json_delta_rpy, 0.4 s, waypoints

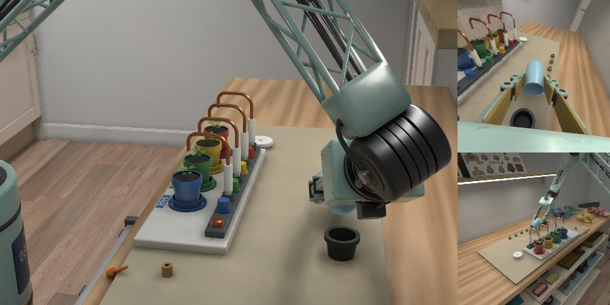R 698 -301 941, 11 84 -54, 99 -12 1, 53. Base. Camera 347 -1257 1412, 16 91 -37, 98 -17 -1

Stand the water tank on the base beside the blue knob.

{"arm": {"position": {"x": -90.3, "y": 10.4, "z": 38.7}, "rotation": {"roll": -25.6, "pitch": 2.4, "yaw": 1.1}, "grip": 0.25}, "base": {"forward": 0.0, "left": -0.1, "turn_left": 0.0}}
